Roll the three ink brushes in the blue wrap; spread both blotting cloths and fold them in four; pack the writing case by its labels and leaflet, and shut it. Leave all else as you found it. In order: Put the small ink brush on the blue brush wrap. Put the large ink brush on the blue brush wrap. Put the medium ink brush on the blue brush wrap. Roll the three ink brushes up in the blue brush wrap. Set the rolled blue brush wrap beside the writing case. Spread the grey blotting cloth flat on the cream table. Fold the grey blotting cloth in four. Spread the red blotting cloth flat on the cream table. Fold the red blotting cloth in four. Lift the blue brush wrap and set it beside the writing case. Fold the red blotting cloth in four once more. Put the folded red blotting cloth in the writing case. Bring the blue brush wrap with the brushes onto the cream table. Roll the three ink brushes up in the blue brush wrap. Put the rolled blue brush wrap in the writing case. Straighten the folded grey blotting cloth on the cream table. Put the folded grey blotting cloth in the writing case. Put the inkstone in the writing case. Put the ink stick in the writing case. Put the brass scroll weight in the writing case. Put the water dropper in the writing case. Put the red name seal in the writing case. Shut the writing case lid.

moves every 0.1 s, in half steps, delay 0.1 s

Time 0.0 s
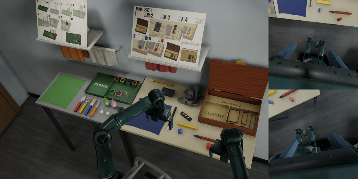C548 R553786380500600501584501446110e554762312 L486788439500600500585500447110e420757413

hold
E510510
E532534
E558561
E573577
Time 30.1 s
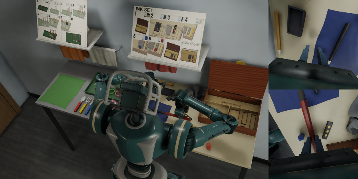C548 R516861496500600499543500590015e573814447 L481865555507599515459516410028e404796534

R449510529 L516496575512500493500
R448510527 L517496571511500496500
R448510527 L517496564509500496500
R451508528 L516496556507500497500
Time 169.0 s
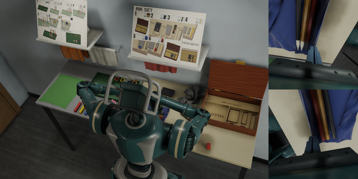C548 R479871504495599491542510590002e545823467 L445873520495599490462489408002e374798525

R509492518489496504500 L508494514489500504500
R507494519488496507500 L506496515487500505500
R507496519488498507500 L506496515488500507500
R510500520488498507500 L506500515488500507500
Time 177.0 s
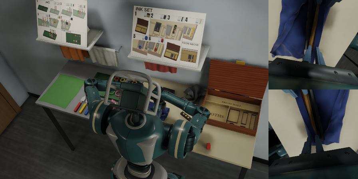C548 R484873512497600493538507592014e545821469 L455873524497600493462492408014e384799529

R499508498514500492500 L500510500515500494500
R499506498507500497500
hold
L500500500500500500500
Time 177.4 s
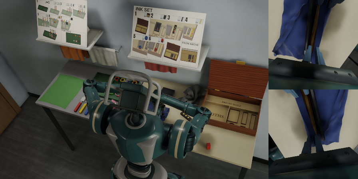C548 R484874512500600500538500592014e546821468 L455874524499600499462499408014e383800529

hold
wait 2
R499500498500500500494 L499502498500500500486
R499500496500500500486 L499502496
L498500494
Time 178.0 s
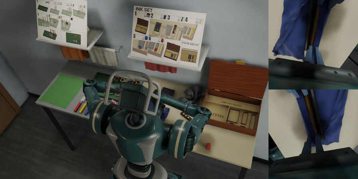C548 R484874511500600500538500592005e546822468 L455874523500600499462499408000e383800529

R499500496
L499502498
hold
hold
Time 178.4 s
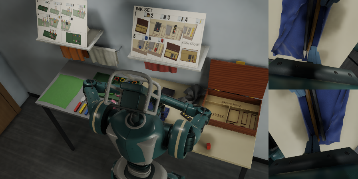C548 R484874511500600500538500592002e546822468 L455874523500600499462499408000e382800528

hold
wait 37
L497494499500500500510
L497488497500500500520
L496484495
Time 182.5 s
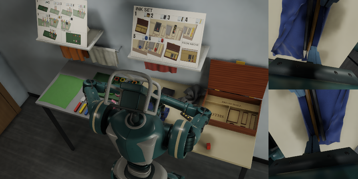C548 R484874511500600500538500592002e546822468 L454874523499600499462499408004e382799528

L496486495500500500526
L494492496
L492498495500500500518
L492500495
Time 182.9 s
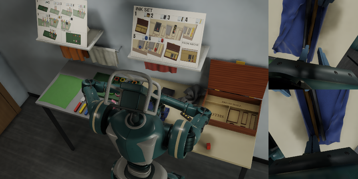C548 R484874511500600500538500592002e546822468 L453871522499600500462499408038e380798528

L493500494
hold
hold
hold
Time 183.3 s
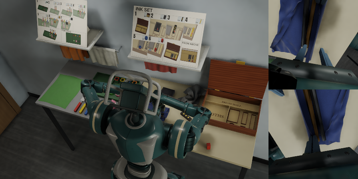C548 R484874511500600500538500592002e546822468 L452871521500600499462499408044e380798528

hold
hold
hold
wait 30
L500506500500500500497
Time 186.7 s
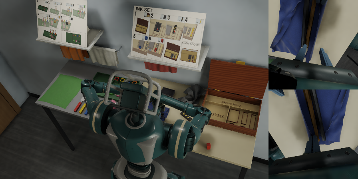C548 R484874511500600500538500592002e546822468 L452871521499600499462499408044e380798528

L501510502
L501512502
L501510502
L501508502
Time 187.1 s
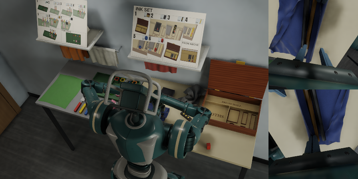C548 R484874511500600500538500592002e546822468 L452873521499600499462499408041e380799528

hold
hold
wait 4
L501500502500500500490
L502500506500500500479
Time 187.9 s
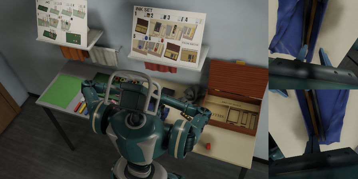C548 R484874511500600500538500592002e546822468 L452874521499600499462499408040e380800528

L504500509
L504500509500500500484
L503498507
L505498507500500500488
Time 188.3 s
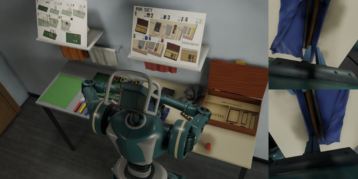C548 R484874511500600500538500592002e546822468 L453874523499600499462499408010e381799528

L505500507
L503500507
L502500506
hold
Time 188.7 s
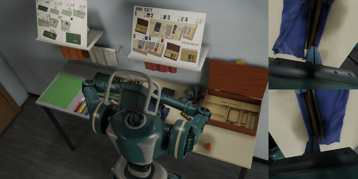C548 R484874511500600500538500592002e546822468 L454874524499600499462499408002e381799528

hold
hold
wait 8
R504500505494500502500 L502500506494500502500
R507498512487500505500 L504500511487500505500
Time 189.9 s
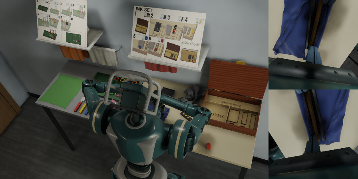C548 R484874511499600498538502593002e546822468 L454874525499600498462498408002e382799528

R508496520482500509500 L507498517481500507500e523492510
R509496522478500511500 L509498518478500509500
R509496522477500511500 L510496520477500511500
R509498524476500509500 L510496520477500511500
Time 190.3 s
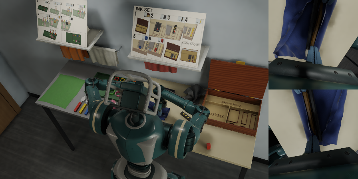C548 R486873515492598483537518591002e543820471 L456873528492598483463481409002e388799530

R511498523477500511500 L510498520478500511500
R510496520478500511500 L507498519478500509500
R507496517484500508500 L506498515481500507500
R505498513489500504500 L504498509487500505500
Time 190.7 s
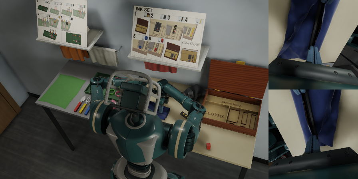C548 R488873520485593468535536587002e538818474 L457873532486593467465464414002e395800532

R503500507494500502500 L501500504
L501500502
hold
hold
hold
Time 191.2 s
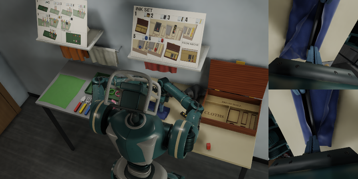C548 R488873521484593466535537586002e536817475 L458873533485593466465462414002e396800532

R500500500500500500511 L500500500501500502511
hold
L500500500500500500500
hold
hold
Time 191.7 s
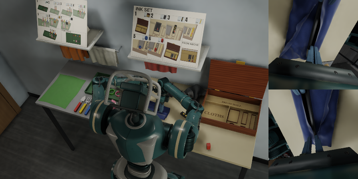C548 R488873521484593466535537586013e536817475 L458873533484593466465462414002e396800532

hold
hold
hold
hold
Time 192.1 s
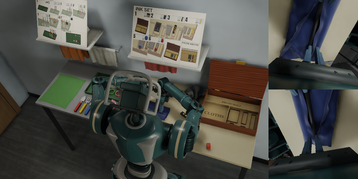C548 R488873521484593466535537586013e536817475 L457873533485593466465462414013e396800532

hold
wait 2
R501502504506500498500 L502502506507500497500
R504504509512500493500 L504504509513500495500
R508504514520500490500 L505504513518500491500
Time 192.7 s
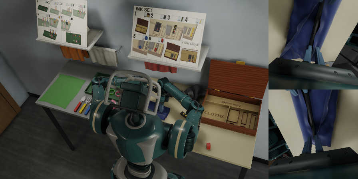C548 R488873522486594470536533587013e537817475 L458873534486594470464467413013e395800532

R508504516523500489500 L508506516522500489500
R509504518522500489500 L509504518523500489500
R507504519520500492503 L509502518522500491503
R511498522519500493500 L506498521519500493500
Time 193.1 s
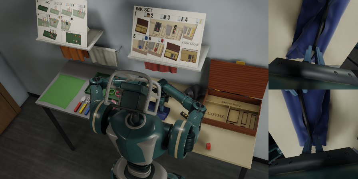C548 R490874525493599485537516591016e540817474 L460874537493599485462484409013e392799531

R512492521516500492503 L508494520516500492505
R512486519514500492500 L509488522514500492500
R510484513513500495504 L508484525511500496504
R510482509509502496500 L505482530507500497500e501484504
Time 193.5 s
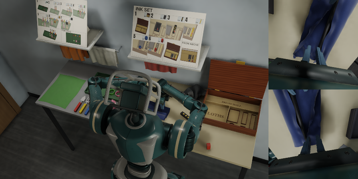C548 R493871529499600497538503592023e542816474 L461871543498600496462496408022e391798531

R508482503506502498505 L506480536506502498505
R509480501504502499500 L505478541506504498500
R510478498502504499503 L503476542504504499503
R508480499502504499500 L500480534
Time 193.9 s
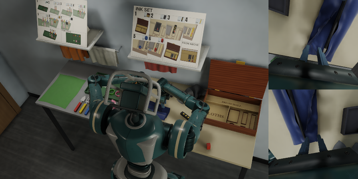C548 R495866529500600499540501592031e545814473 L462867551499600499460499408030e392795532

R506486498 L502484527502502499500
R502494499500502500500 L501492514
hold
R500500500
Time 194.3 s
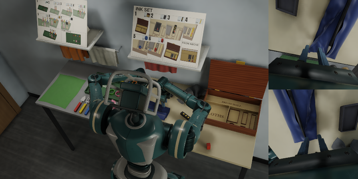C548 R495865529500600500541500591031e545814473 L462865554500600500459500409030e392794532

L500500500
R498502501500500500497 L498500501
R486506503500502500497 L493506505
R471510507500506500497 L488512509
R459514510500508500500 L484518513
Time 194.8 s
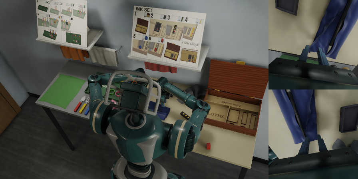C548 R492866530500600500543501590026e543814474 L461867554500600500459500409030e391795532

R455516511500508500500 L482520515
R461518509500506500500 L484522513
R469518508502504499500 L487524510
R481522505 L491526506
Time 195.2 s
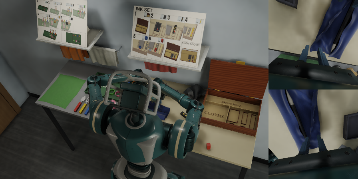C548 R484870532500600500547500588026e535816476 L458871557500600500459499409030e390797532

R490524502 L495526504
R494528502e492504501 L497526503
R496528501 L498526501
R496524501500500500500 L498522501
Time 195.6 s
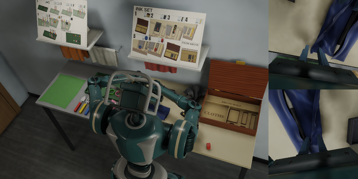C548 R483875532500600500547500588026e533817476 L457876558500600500459499409030e390799531

R497518499 L498518501
R500510500
hold
hold
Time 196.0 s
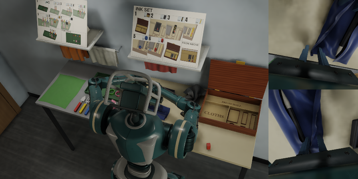C548 R482878532500600500547500588026e533818476 L457879558500600500459500409030e391800531

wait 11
R498500501500500500493 L500502500500500500493
R497500499500500500487 L501500502500500500485
hold
R499500498500500500492 L501502502500500500492
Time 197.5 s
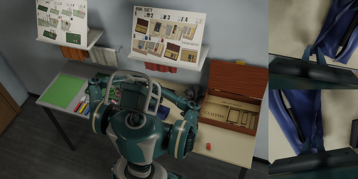C548 R482878532500600500547500588013e533818476 L457879558500600500459499409015e391800531

R499500498500500500493 L503502501
R499500496 L501500502500500500495
R499502496500500500495 L501500502
hold
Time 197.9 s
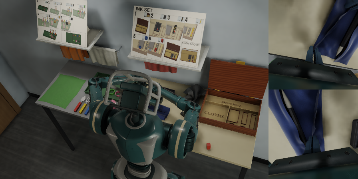C548 R482878532500600500547500588002e533818476 L457878558500600500459500409002e391800531

hold
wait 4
R504494505 L500496500
R509486512498498501500 L500490500
R514478518 L500484500
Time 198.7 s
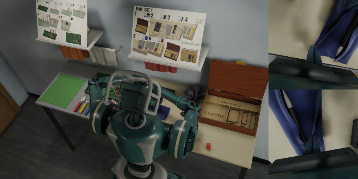C548 R482877532500600500547500588002e533817476 L457878558500600500459499409002e391800531

R512472521500496500500 L500482500
R512472521 L500478500e494482502
R512472521502496499500 L500476500
R515470522502496499500 L500472500502500499500
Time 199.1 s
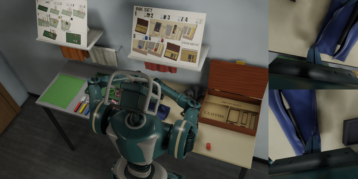C548 R485872536500600500545500589002e533814478 L457874558500600500459500409002e390797532

R518470523502496499500 L500468500
R518468523504496499500 L501464502504500499500
R517470521506496498500 L503464501505500496500
R514474520505498496500 L501468502506500498500
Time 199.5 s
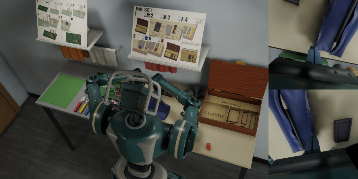C548 R489865541501600502542498591002e534810480 L457867558501600502459502409002e388794531

R510482515505498496500 L501474502504502499500
R506490509 L501486502
hold
L500500500
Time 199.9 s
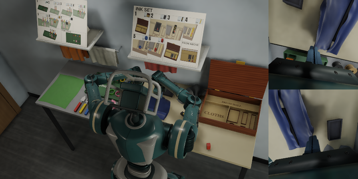C548 R491862544503600505541495591002e534808480 L457863559502600504459504409002e387793531

hold
hold
R494486485502500499500 L492490486504500499500
R487472473504500499500 L486480471506500498500
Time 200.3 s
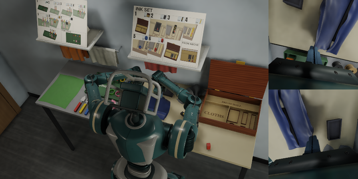C548 R491862544503600505541495591002e535808480 L457863558502600504459505409002e386792531

R481462462507500497500 L480474460507500497500
R480464459507500497500 L479476457507500497500
R480472454509500496500 L479482457509500494500
R479480452510500494500e519498493 L479488457509500494500
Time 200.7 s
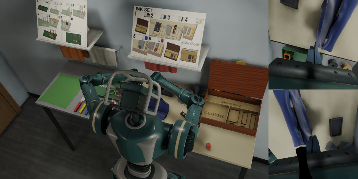C548 R487854536504599510541489590002e539808478 L453858550504599510459511410002e377790528

R476488449510500494500e515498494 L479494457511500496500
R476492449512500493500 L480496459513500495500
R475502447512500493500 L480502460515500494500
R475510447514500492500 L480508460515500494500
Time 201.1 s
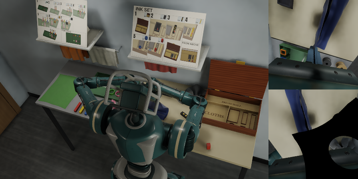C548 R482852525509598519541479589002e542809477 L449856542509598519459521411002e369790524

R474518450515500494500 L480516460513500495500
R477524451515500494500 L480522460512500493500
R478528455512500493500 L481524462514500492500e477508481
R480530459512500493500 L482526464514500492500
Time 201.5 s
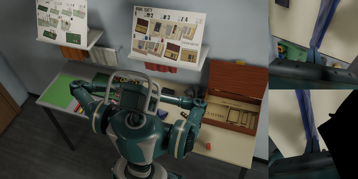C548 R476857514514594531539466586002e541813476 L444860532514594530461533414002e363792520

R481536462514500492500 L484530470515500494500
R482542466515500494500 L485534472515498494500
R485544472513500495500 L489536477515500494500
R489544478511500496500 L490536480510500494500
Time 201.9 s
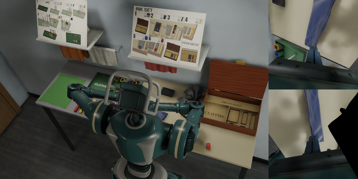C548 R473864507518590539538457582002e537818474 L441866527517590539463543417002e360796517

R494540485507500495500 L493532488507500495500
R496534491505500496500 L496528491506500498500
R497530493504500499500 L498526494506500498500
R498526494504500499500 L498524494
